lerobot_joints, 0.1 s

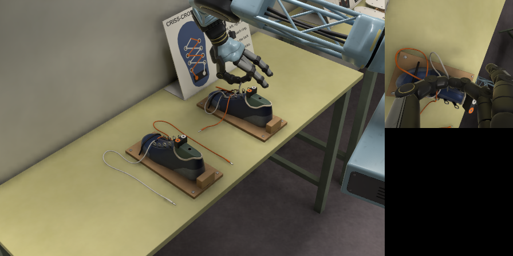R joints -6 78 -50 78 36 60 128, 674 -354 106, -39 -20 -90, -90 -10 41, 0, tips 0 -12 158, 30 93 177, 0 8 161, -30 93 177. Torso joints 693. Base. Camera 60 969 1087, 41 -66 -63, -86 -52 -2
{"j1.pos": -5.9, "j2.pos": 78.2, "j3.pos": -49.6, "j4.pos": 78.2, "j5.pos": 35.5, "j6.pos": 59.6, "j7.pos": 128.4, "grip.pos": 0, "thumb_x.pos": 0.0, "thumb_y.pos": -11.9, "thumb_z.pos": 158.4, "index_x.pos": 30.3, "index_y.pos": 93.1, "index_z.pos": 176.7, "middle_x.pos": 0.0, "middle_y.pos": 7.6, "middle_z.pos": 160.9, "ring_x.pos": -30.3, "ring_y.pos": 93.4, "ring_z.pos": 176.6, "t1.pos": 692.9, "forward.pos": 0.0, "left.pos": 0.0, "turn_left.pos": 0.0}

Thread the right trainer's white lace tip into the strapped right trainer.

{"j1.pos": -7.8, "j2.pos": 77.5, "j3.pos": -49.3, "j4.pos": 80.4, "j5.pos": 35.8, "j6.pos": 58.8, "j7.pos": 129.0, "grip.pos": 0, "thumb_x.pos": 0.0, "thumb_y.pos": -2.9, "thumb_z.pos": 153.1, "index_x.pos": 30.3, "index_y.pos": 94.1, "index_z.pos": 176.3, "middle_x.pos": 0.0, "middle_y.pos": -6.5, "middle_z.pos": 151.7, "ring_x.pos": -30.3, "ring_y.pos": 94.1, "ring_z.pos": 175.9, "t1.pos": 692.9, "forward.pos": 0.0, "left.pos": 0.0, "turn_left.pos": 0.0}
